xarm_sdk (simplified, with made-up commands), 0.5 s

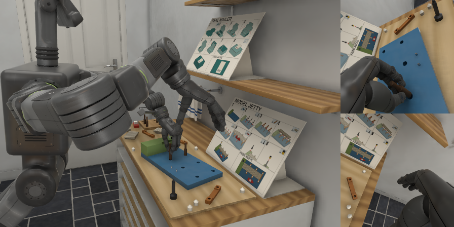R 450 -228 1053, 0 0 -100, 100 0 0, 96, tips 15 -12 123, 21 106 124, 4 106 125, -13 107 122, -28 104 102. L 441 137 827, 0 -2 -100, -63 77 -1, 2, tips 15 -37 124, 25 -58 126, 6 -49 124, -10 -43 55, -22 -42 50. Base. Camera 242 -919 1295, 18 95 -27, 98 -18 0
right.set_servo_cartesian([449.6, -227.9, 1052.9, -179.8, -0.1, 90.0])
right.set_gripper_position(850)
right.move_thumb(15.0, -12.0, 123.1)
right.move_index(21.1, 105.6, 124.2)
right.move_middle(4.0, 106.3, 125.3)
right.move_ring(-12.5, 106.7, 121.6)
right.move_little(-28.1, 104.4, 102.2)
left.set_servo_cartesian([441.4, 136.9, 826.7, -179.4, -0.6, -140.8])
left.set_gripper_position(14)
left.move_thumb(15.1, -37.2, 124.0)
left.move_index(25.1, -58.5, 125.8)
left.move_middle(6.3, -49.2, 124.3)
left.move_ring(-9.9, -43.5, 55.4)
left.move_little(-21.8, -42.0, 50.5)
base.move(0.0, 0.0, 0.0)

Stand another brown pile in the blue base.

right.set_servo_cartesian([449.4, -227.2, 1053.2, -179.9, -0.1, 90.0])
left.set_servo_cartesian([441.9, 141.0, 826.2, -177.9, -3.8, -140.8])
left.set_gripper_position(0)
left.move_thumb(18.7, -46.5, 121.1)
left.move_index(21.6, -47.2, 121.7)
left.move_middle(6.7, -50.8, 125.1)
left.move_ring(-10.3, -43.1, 55.5)
left.move_little(-21.2, -41.7, 50.8)
base.move(-0.1, -0.1, 0.0)
